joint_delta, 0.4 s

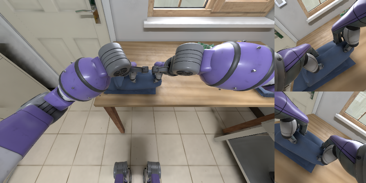R joints 109 49 -85 126 46 -75 78, 499 -92 867, 0 11 -99, 100 9 1, 1, tips 17 43 122, 22 60 125, 3 59 125, -12 54 122. L joints 81 26 -54 121 29 -99 63, 498 16 867, 0 -11 -99, -100 9 -1, 1, tips 17 -44 122, 21 -60 125, 5 -59 125, -13 -55 122. Torso joints 344. Base. Head 0 54. Camera 182 0 1213, 58 0 -81, 0 -100 0

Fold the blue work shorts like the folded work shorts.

R583437540346621501390499t501522489i498483493m501493496r500500500 L607458555360575501417499t501481491i499517493m499507498r500500500
